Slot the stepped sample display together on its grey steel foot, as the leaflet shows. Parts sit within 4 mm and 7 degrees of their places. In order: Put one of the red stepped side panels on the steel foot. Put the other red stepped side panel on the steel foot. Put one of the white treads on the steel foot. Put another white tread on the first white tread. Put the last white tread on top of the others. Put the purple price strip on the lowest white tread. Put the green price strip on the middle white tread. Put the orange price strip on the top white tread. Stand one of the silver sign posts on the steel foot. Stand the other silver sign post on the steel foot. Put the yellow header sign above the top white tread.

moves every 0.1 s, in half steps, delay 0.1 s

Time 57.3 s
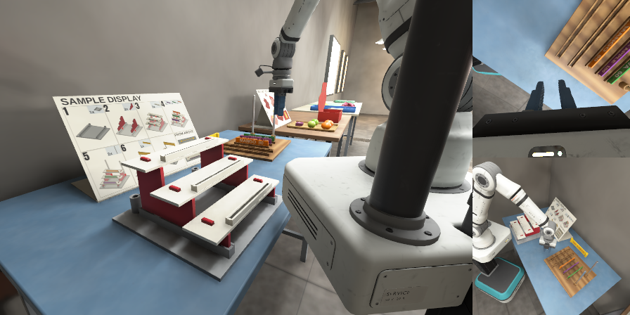C519 R540528462499600501473499596025e564413392

hold
hold
hold
hold
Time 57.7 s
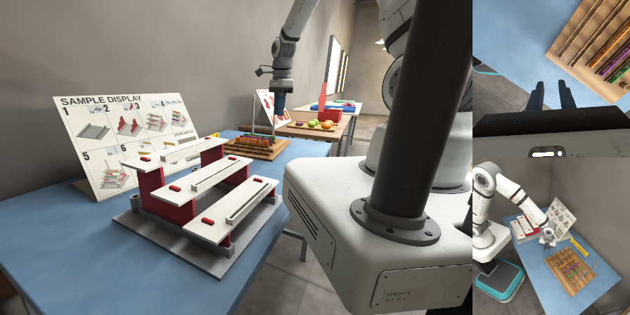C519 R540528462499600501473499596025e564413392

hold
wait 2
R495512518500508500500
R488524543500518500500
R482540570500526500500
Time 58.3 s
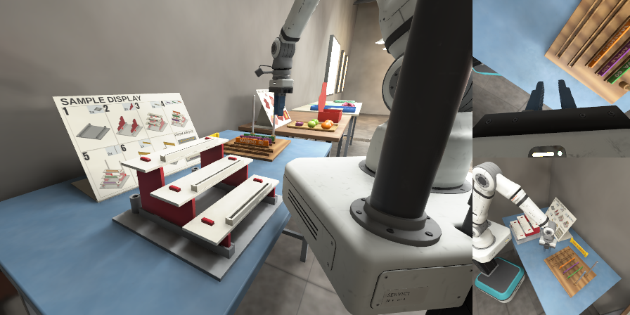C519 R539528463499600501476499597025e564414393

R480550588500532500500
R477556595500538500500
R475556599500540500500
R474556600502540501500
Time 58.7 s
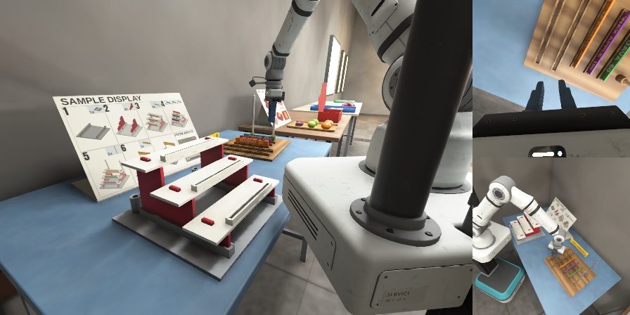C519 R536537478499600500495500600025e559426409

R475558599502540501500
R476558597500538500500
R477554593501536498500
R481542576503530499500
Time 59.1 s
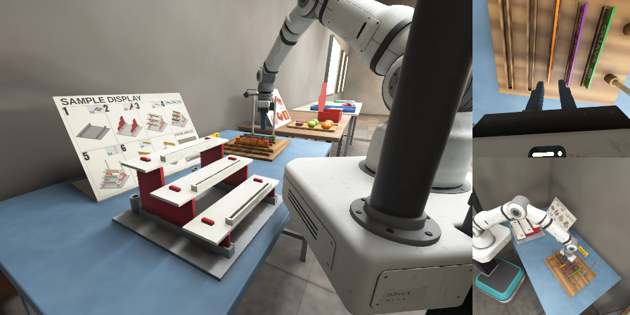C519 R530551502499600499527501596025e555447425

R485530555502522501500
R493514529502512501500
hold
hold
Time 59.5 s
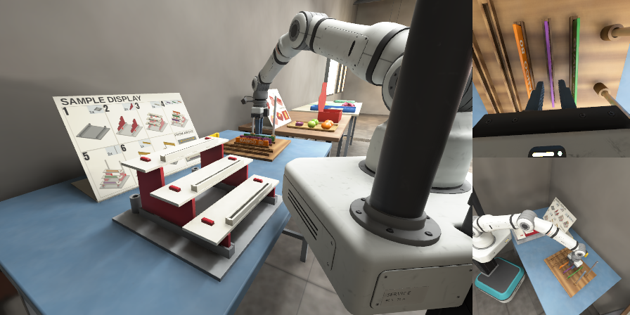C519 R526558514499600500543501590025e553463432

hold
hold
hold
R500520500
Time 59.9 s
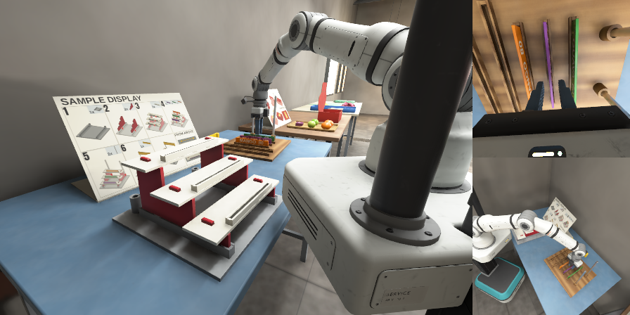C519 R526558514499600500543500590025e553462432

R498542499500500500490
R498550499
R498538499
R499520497
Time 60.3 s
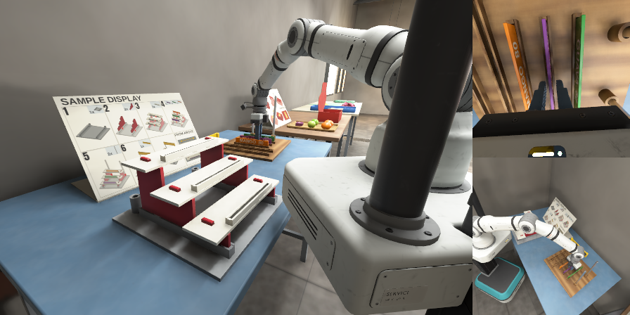C519 R526566514499600500543500590015e552466434

hold
R500498500
R500498500502500501485
hold
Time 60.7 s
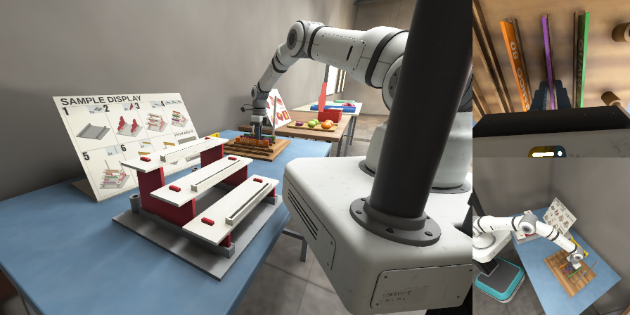C519 R526567514499600500543500590015e552468434

hold
hold
R500496500
R500486500
R500474500
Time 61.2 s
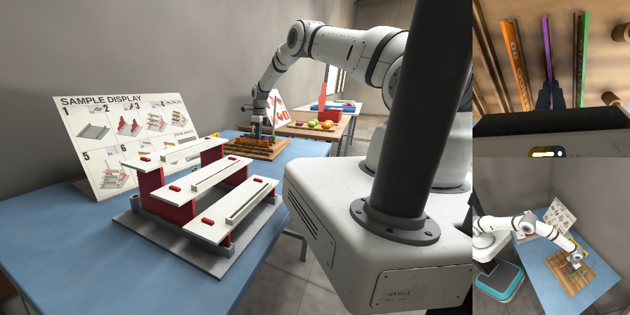C519 R526567514499600501543500590004e552467434

R501460498
R501456498
R500468500
hold
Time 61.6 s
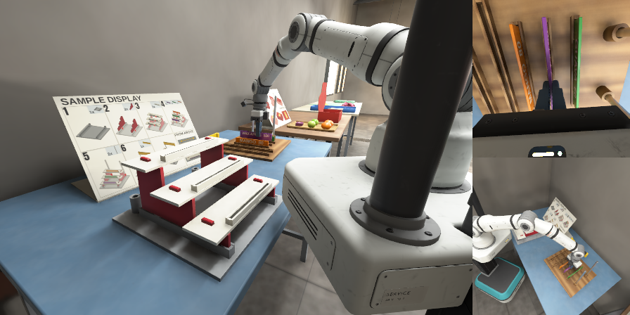C519 R526560514499600501543499590004e553463432

hold
hold
R497488476500508500500
R495480449500514500500
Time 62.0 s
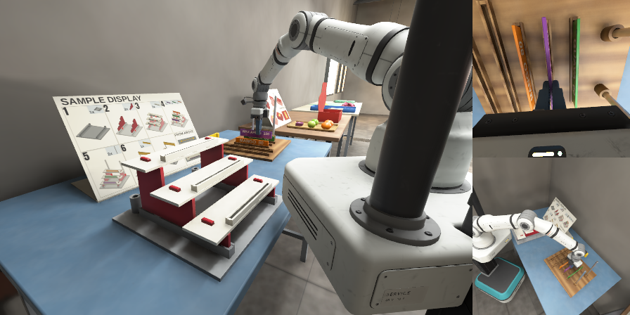C519 R526558514499600501543500590004e553462432

R489472418500522500500
R487472397498530499500
R484474384498534499500
R485478377498534499500
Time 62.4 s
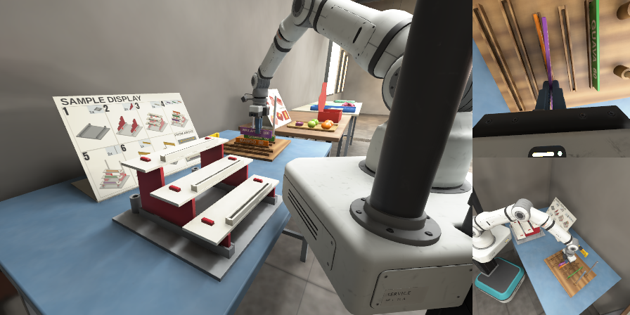C519 R524554498499600501557500582004e552446423

R485480377500534500500
R484480376499536502500
R484480376497536501500
R484480379498534499500
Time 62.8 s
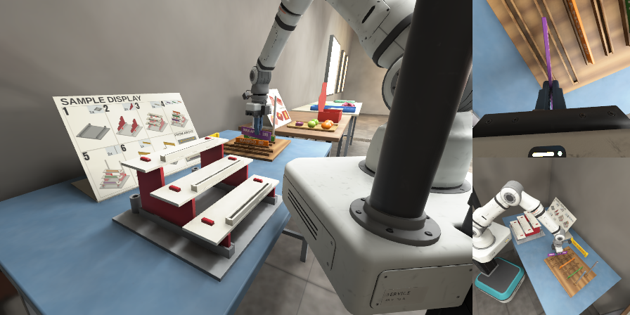C519 R521550472499600502576500564004e551429408

R484482379498534499500
R483480378497536501500
R483480378499536502500
R484480379500534500500
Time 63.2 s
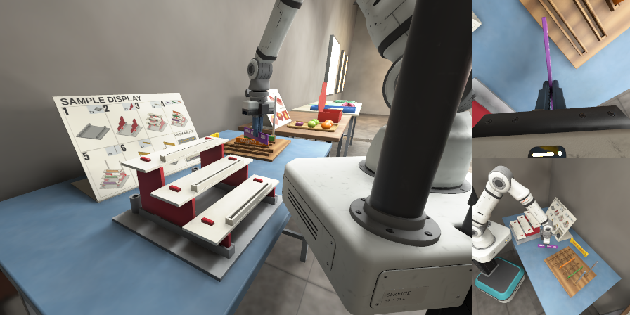C519 R518546446499600501591500542004e550417393

R484482379498534499500
R484482379497536501500
R483482378499536502500
R483482378500534500500
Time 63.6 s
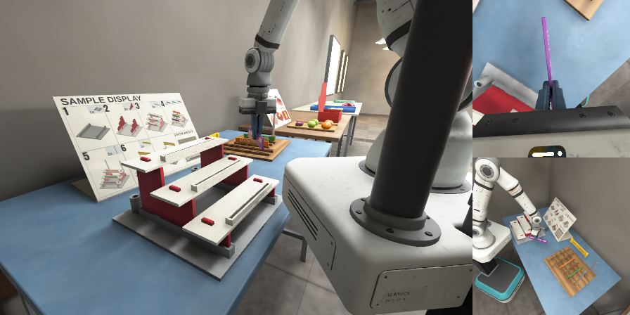C519 R515542420499600501598500517004e551409377

R481488380498534499500
R481494380497536501500
R483498378499536502500
R483502378499534502500
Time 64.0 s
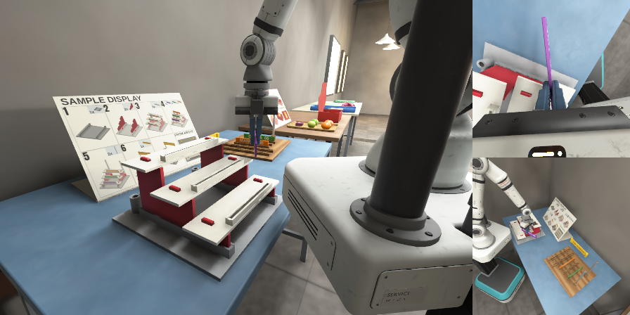C519 R511539393500600501600501491004e554404362

R480514381497534501500
R480528386497534501500
R480538389500534500500
R484542394500530500500
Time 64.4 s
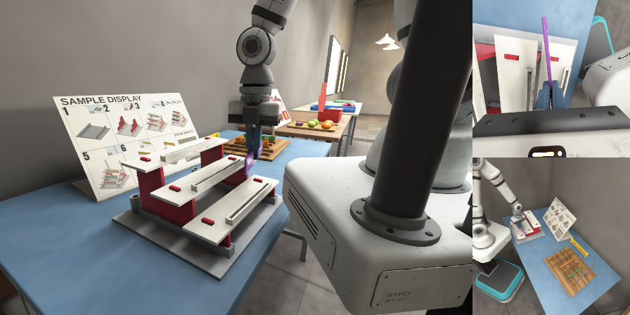C519 R508541371499600501595501469004e552403353

R485536413499524502500
R489526437497518501500
R493514467497510501500
R495504489
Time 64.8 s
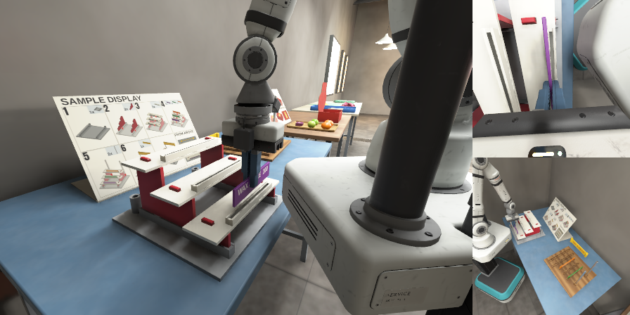C519 R506549350499600501587501450004e543406346

hold
R497500501500500500500
R498500499
hold
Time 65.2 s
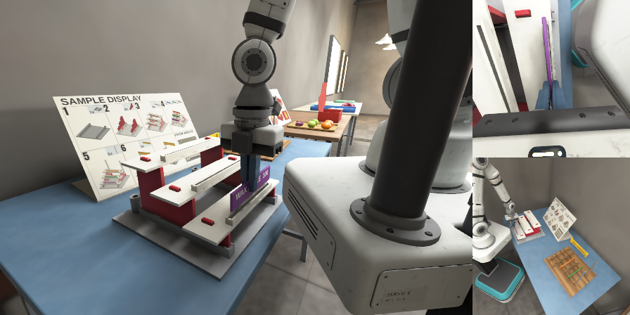C519 R505550348499600500585501448004e542406345

hold
R500504500503500499500
R500510500507500497500
R498512499
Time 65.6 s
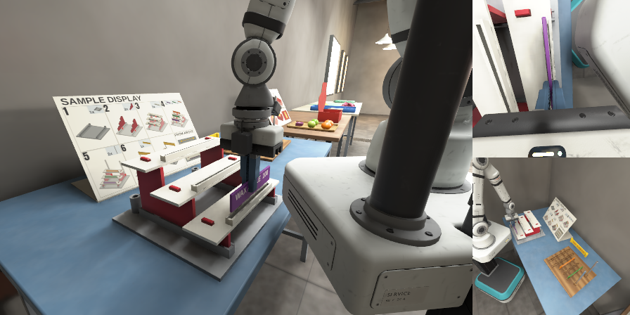C519 R505551348499600501585501448004e541407345

R500510500
R500508500501500498500
R499506497
R498504496
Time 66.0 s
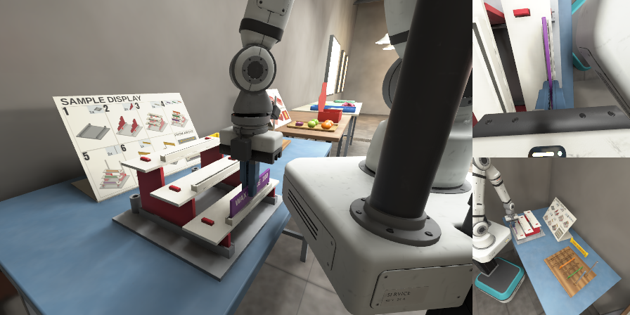C519 R505553347501600504585501448004e538408344

R498506499
R500508500499500502500
R500510500496500502500
R500510500493500503500
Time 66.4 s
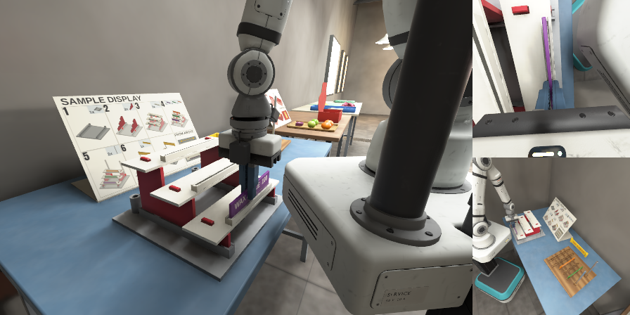C519 R505554347501600504585501448004e536409344

R502510501
R501504503499500502500
R500502500
hold
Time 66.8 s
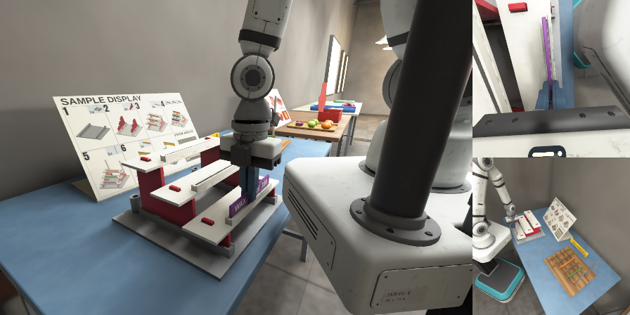C519 R505556347499600501585501448004e535409345

hold
R500500500
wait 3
R500500500500500500510
hold
hold
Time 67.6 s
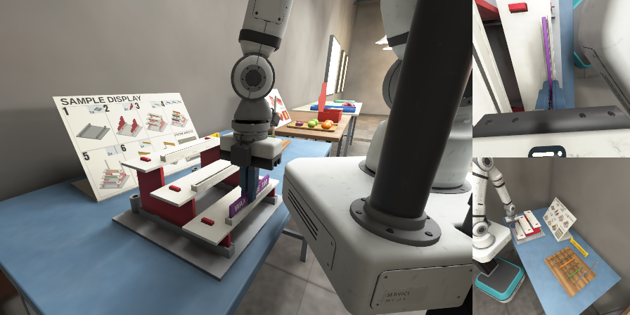C519 R505556347499600501585501448004e535409345

hold
hold
hold
hold
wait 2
